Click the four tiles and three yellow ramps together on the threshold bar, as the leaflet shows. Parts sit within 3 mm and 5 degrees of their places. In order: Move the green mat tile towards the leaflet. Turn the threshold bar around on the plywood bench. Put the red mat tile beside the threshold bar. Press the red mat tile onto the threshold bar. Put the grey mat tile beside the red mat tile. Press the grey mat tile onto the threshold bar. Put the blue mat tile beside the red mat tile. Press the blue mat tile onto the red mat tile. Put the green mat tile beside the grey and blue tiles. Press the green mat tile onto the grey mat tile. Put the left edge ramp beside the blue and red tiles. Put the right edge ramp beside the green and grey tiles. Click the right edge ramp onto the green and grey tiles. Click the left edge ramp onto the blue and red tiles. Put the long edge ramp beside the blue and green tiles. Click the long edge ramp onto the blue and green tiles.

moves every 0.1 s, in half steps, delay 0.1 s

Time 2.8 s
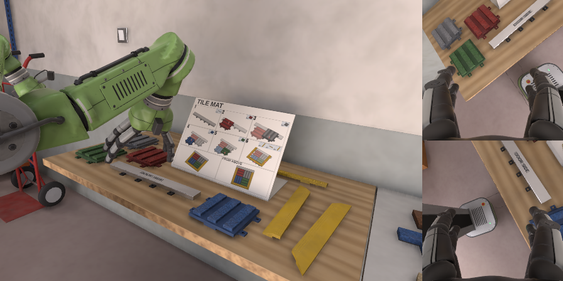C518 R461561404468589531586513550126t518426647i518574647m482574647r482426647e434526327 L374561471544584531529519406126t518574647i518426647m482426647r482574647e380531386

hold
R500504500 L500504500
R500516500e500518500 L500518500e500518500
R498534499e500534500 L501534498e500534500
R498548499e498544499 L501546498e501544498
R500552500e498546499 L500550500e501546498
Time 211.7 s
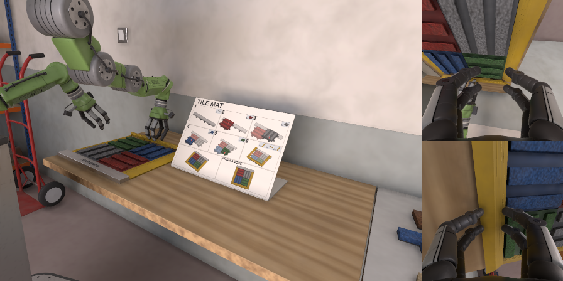C518 R439603563489598485445481418031t518477646i518524647m482525647r482475647e423527500 L384581534539584538419511558042t518529646i518472647m482471647r482529647e307550459

R499510497
R499510497m500482493
R497508496t500492504i500511504m500509504r500491504
R497504496i500515506
R499502497m500512505
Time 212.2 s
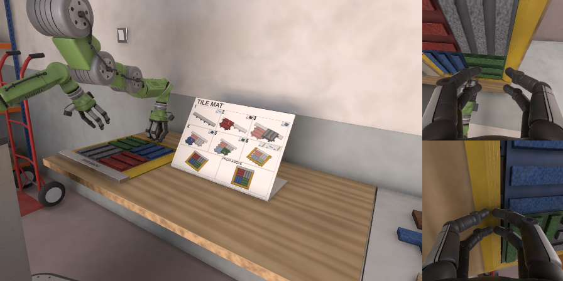C518 R439605563489598485445481418019t518481646i518516645m482516645r482483646e424528500 L384581534539584538419511558042t518529646i518472647m482471647r482529647e307550459

R499500497m500507502r500494502
Ri500504501m500505501
R499498497i500503501m500505501r500497500
hold
Ri500500501m500503501r500499500
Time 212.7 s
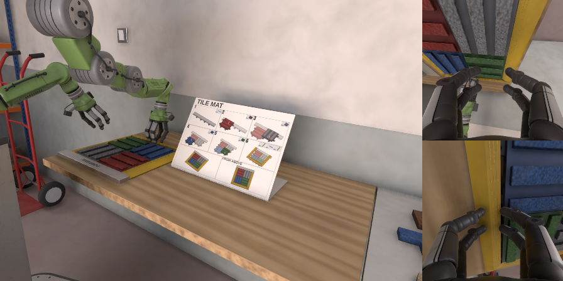C518 R439605563489598485445481419025t518480647i518521647m482521647r482479646e424528500 L384581534539584538419511558042t518529646i518472647m482471647r482529647e307550459

Ri500499500m500499500
Ri500499500
R500496500t500496500i500503500m500502500r500497500
R502488501503500499500t500491500i500508500m500508500r500492500
R505480504506500496500i500508500
R510480511512500493500
R514486518514500489500m500502500
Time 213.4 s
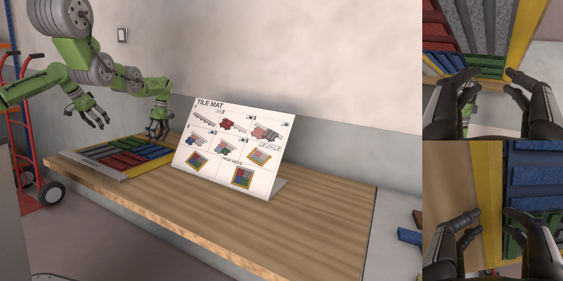C518 R441602566493599491445489418041t518471647i518528647m482529647r482472647e423529498 L384581534539584538419511558042t518529646i518472647m482471647r482529647e307550459

R511494514511500490500
R507498510510500493500
hold
hold
hold
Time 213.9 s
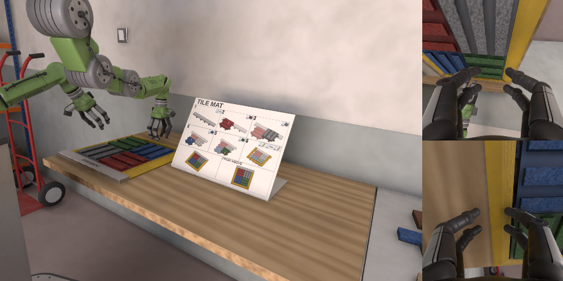C518 R443602568497600496444495417042t518471647i518529647m482529647r482471647e422531496 L384581534539584538419511558042t518529646i518472647m482471647r482529647e307550459

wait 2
R501506507
R503514512498500499500
R502516510
R499518502
R499518497
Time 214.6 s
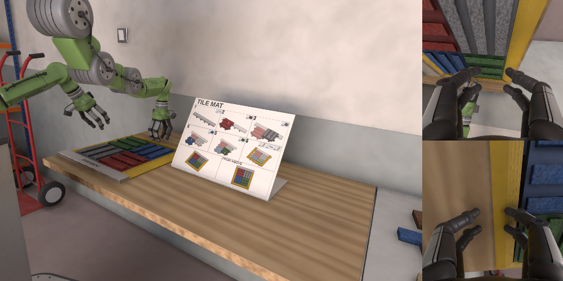C518 R443605570497600495444495417041t518471647i518528646m482528646r482471647e423529500 L384581534539584538419511558042t518529646i518472647m482471647r482529647e307550459

R498522495
R498528495
R498534495i500503501m500502501
R498536495
R497538492i500505502m500504502
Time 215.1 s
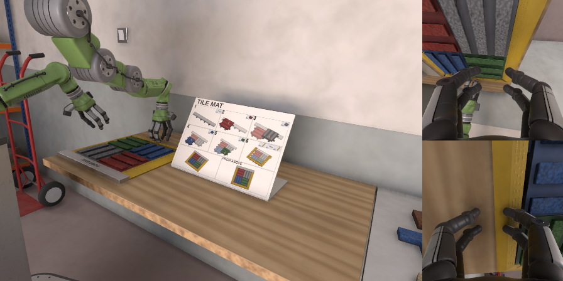C518 R444606571497600495444495417039t518471647i518525644m482525645r482471647e424528502 L384581534539584538419511558042t518529646i518472647m482471647r482529647e307550459

R498538490i500506503m500506503
R496538489i500507504
R497530488i500508504m500508504
R497520488i500509505m500509504
R496508489i500511505m500511504
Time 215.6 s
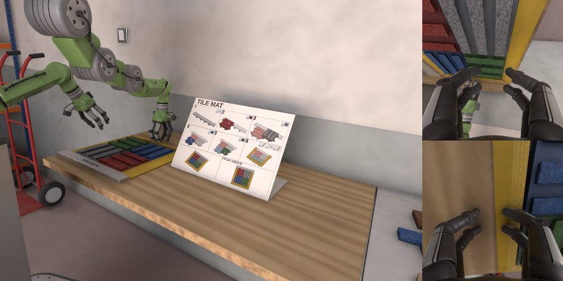C518 R444606571497600495444494417038t518471647i518525645m482524645r482471647e424528502 L384581534539584538419511558042t518529646i518472647m482471647r482529647e307550459

R496494489i500512505m500512504
R496484489m500511503
R497476492i500505501m500505501
R497476496i500501499m500497499
R499482497i500495498m500494498
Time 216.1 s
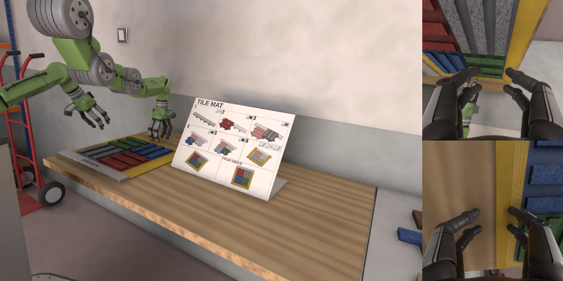C518 R443602570497600495444495417048t518471647i518534649m482533648r482471647e423529499 L384581534539584538419511558042t518529646i518472647m482471647r482529647e307550459

Ri500495498
Ri500495498m500497499
hold
hold
hold
R494506493
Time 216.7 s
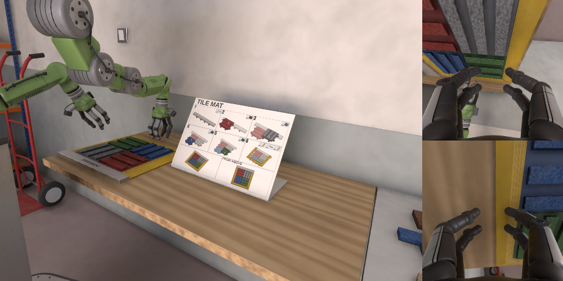C518 R443602570497600495444495417042t518471647i518529646m482530647r482471647e423529499 L384581534539584538419511558042t518529646i518472647m482471647r482529647e307550459

R493514488502500501500
R496518489
R498518495
R498520499
R499520497
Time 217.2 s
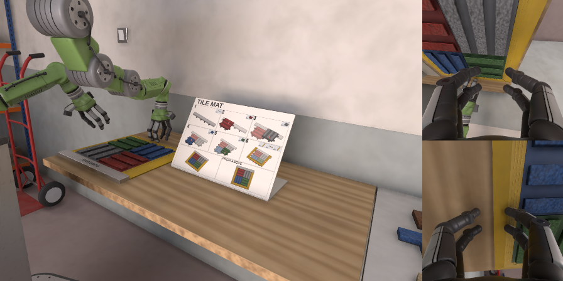C518 R443606568497600496444495417042t518471647i518529646m482529646r482471647e422531498 L384581534539584538419511558042t518529646i518472647m482471647r482529647e307550459

R499526497
R498532495
R498540495i500500501
R498544495i500501502
R498546495
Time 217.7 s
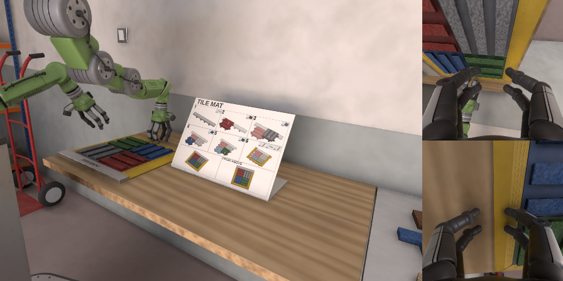C518 R443606569496600496445495417042t518471647i518529645m482529645r482471647e423529500 L384581534539584538419511558042t518529646i518472647m482471647r482529647e307550459

Ri500501503m500499503
R499540493
R499530493i500501504m500499504
R499512493i500501504
R498498495
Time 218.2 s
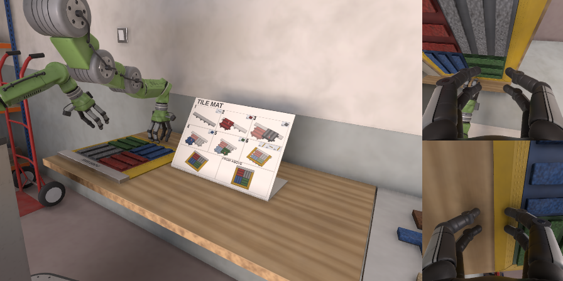C518 R443606569496600495445493417041t518471647i518528647m482528647r482471647e423529500 L384581534539584538419511558042t518529646i518472647m482471647r482529647e307550459

R498486495
R498478495i500503501m500501501
R498474495i500501499m500501499
R497480496
Ri500500498m500500498
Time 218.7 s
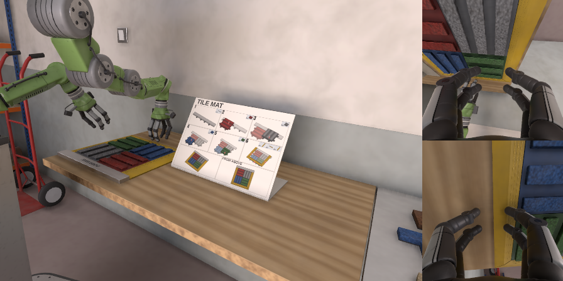C518 R442602568497600496444495417042t518471647i518529648m482529648r482471647e422531497 L384581534539584538419511558042t518529646i518472647m482471647r482529647e307550459

Ri500500499
hold
hold
hold
hold
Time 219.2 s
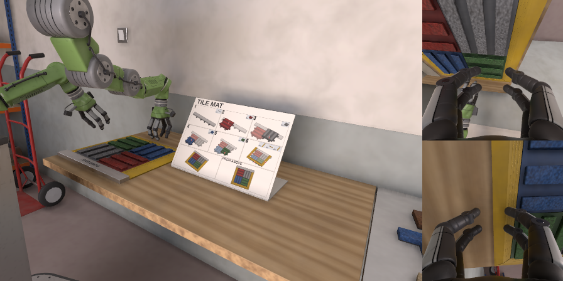C518 R443602568497600496444495417042t518471647i518529647m482529646r482471647e422530497 L384581535539584538419511558042t518529646i518472647m482471647r482529647e307550459

R497484496t500495500i500505500m500506500r500494500
R498472495505500498500t500489500i500511500m500511500r500489500
R496464485520500494500t500487500i500513500m500514500r500487500
R491458472534500489500m500510500
R487454457543500487500
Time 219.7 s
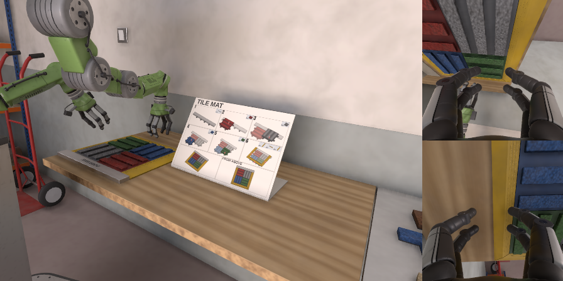C518 R442595566502600510444509418066t518459647i518541647m482541647r482459647e419537486 L384581535539584538419511558042t518529646i518472647m482471647r482529647e307550459

R484454449549500485500
R484452444546502486500
R484448444539500487500
R485454451529500489500
R486464458523500493500
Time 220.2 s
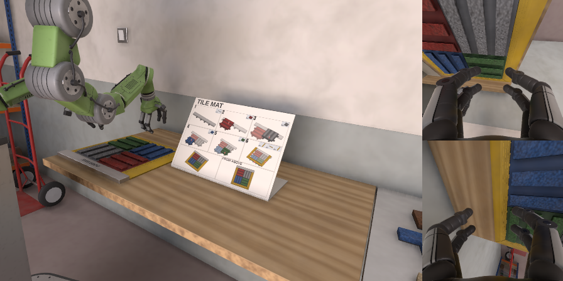C518 R439582554513589544447544427069t518457647i518542647m482543646r482458647e409550454 L384581534539584538419511558042t518529646i518472647m482471647r482529647e307550459

R489474471517500497500
R494482480510500498500
R496490489505500498500
hold
R499500497
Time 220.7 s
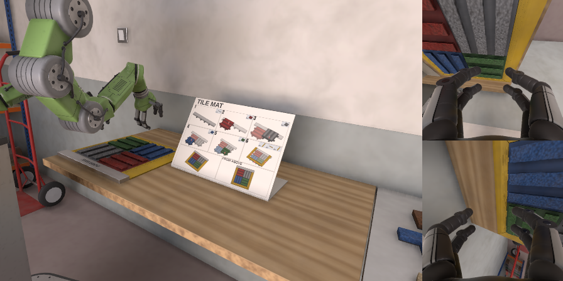C518 R437577549516583554448553433069t518457647i518542647m482543646r482458647e407551446 L384581534539584538419511558042t518529646i518472647m482471647r482529647e307550459

hold
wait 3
R499500497
hold
R500500500
hold
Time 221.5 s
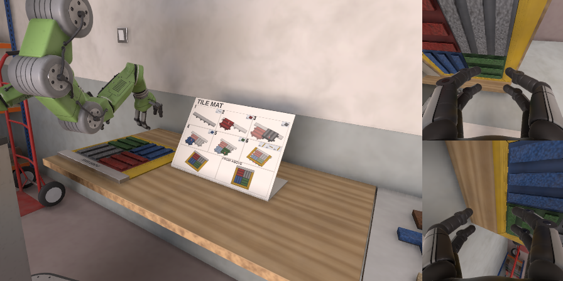C518 R437577549515583554448553433069t518457647i518542647m482543646r482458647e407552446 L384581534539584538419511558042t518529646i518472647m482471647r482529647e307550459

hold
hold
hold
hold
hold
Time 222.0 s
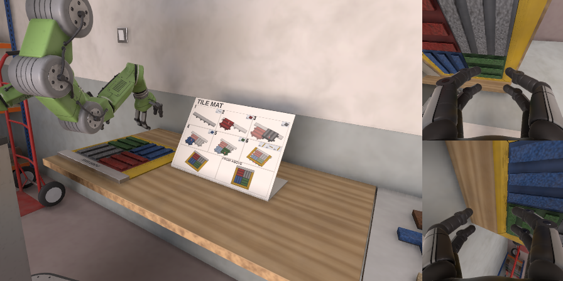C518 R437577549515583554448553433069t518457647i518542647m482543646r482458647e407552446 L384581534539584538419511558042t518529646i518472647m482471647r482529647e307550459

hold
hold
hold
